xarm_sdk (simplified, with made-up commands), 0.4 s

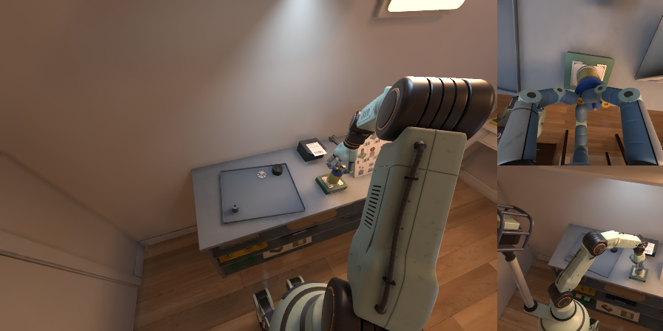R 407 -352 931, 0 -1 -100, -38 -93 1, 10, tips 0 -12 131, 12 4 131, -10 8 131. Base. Camera 48 187 1515, 64 -20 -74, -30 -95 0
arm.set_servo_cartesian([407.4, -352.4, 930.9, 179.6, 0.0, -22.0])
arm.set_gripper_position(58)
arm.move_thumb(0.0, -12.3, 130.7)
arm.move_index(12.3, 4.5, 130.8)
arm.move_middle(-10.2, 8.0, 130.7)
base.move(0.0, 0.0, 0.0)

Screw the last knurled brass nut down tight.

arm.set_servo_cartesian([407.3, -352.5, 930.8, 179.6, -0.4, -32.6])
arm.set_gripper_position(0)
arm.move_thumb(0.0, -7.4, 127.7)
arm.move_index(4.4, 2.2, 126.0)
arm.move_middle(-4.2, 2.0, 125.8)
base.move(-0.2, 0.0, 0.0)
